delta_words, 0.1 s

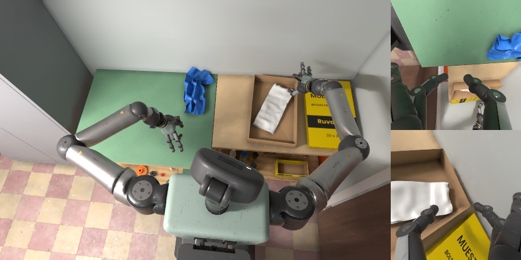R 450 1200 829, -22 74 64, 50 -48 72, 69, tips 0 -44 145, 23 102 129, 0 43 147, -23 103 129. L -150 1177 559, 44 89 12, 10 -18 98, 30, tips 0 25 145, 23 -102 129, 0 -23 146, -23 -100 132. Base. Camera 2150, -6 90 43, 100 6 0

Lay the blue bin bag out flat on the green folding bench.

R right 2 down 1 open 1t500500500i500500500m500500500r500500500 L right 2 tipaway 0 open 1t500500500i500500500m500500500r500497497 B500505500
